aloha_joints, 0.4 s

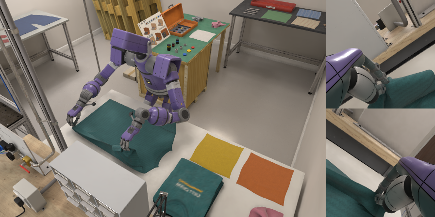R joints 42 39 -21 110 12 -55 36, 584 -244 858, 37 0 -93, 93 0 37, 0, tips 17 46 121, 19 59 126, 4 54 124, -12 51 122. L joints 53 38 -19 115 21 -73 31, 586 233 933, 31 0 -95, -95 0 -31, 0, tips 17 -49 120, 26 -56 125, 3 -52 123, -12 -50 122. Torso joints 412. Base. Camera 1227 947 2067, -61 -42 -67, -55 83 -2
[0.926, 0.668, -0.339, 2.007, 0.369, -1.269, 0.547, 0.00, 0.017, -0.049, 0.120, 0.026, -0.056, 0.125, 0.003, -0.052, 0.123, -0.012, -0.050, 0.122, 0.741, 0.680, -0.362, 1.920, 0.210, -0.965, 0.621, 0.00, 0.017, 0.046, 0.121, 0.019, 0.059, 0.126, 0.004, 0.054, 0.124, -0.012, 0.051, 0.122, 0.412, 0.000, 0.000, 0.000]

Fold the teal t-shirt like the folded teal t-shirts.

[0.920, 0.671, -0.335, 2.016, 0.373, -1.272, 0.550, 0.00, 0.020, -0.072, 0.106, 0.019, -0.036, 0.115, 0.004, -0.046, 0.119, -0.012, -0.050, 0.122, 0.735, 0.681, -0.359, 1.926, 0.207, -0.965, 0.624, 0.00, 0.020, 0.072, 0.106, 0.020, 0.035, 0.116, 0.005, 0.046, 0.120, -0.012, 0.051, 0.122, 0.412, 0.000, 0.000, 0.000]
